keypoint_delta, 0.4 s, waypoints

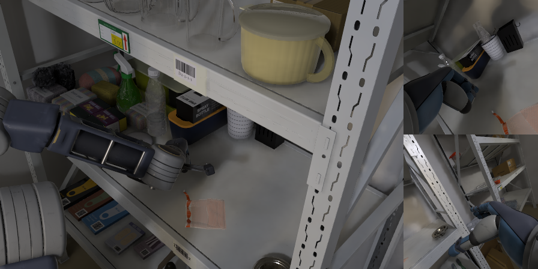R -16 679 304, 42 18 89, 91 -11 -40, 81, tips 13 -10 103, 18 89 104, 3 90 105, -11 90 102. L -25 675 795, 22 91 35, 9 34 -94, 0, tips 18 -37 68, 15 -40 105, 5 -36 63, -8 -34 56. Camera 779, 1 59 81, 100 -2 0

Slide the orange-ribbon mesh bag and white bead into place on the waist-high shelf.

R500500500500500500500500500 L497542498501500499501500499t500500500i500500500m500500500r500500500
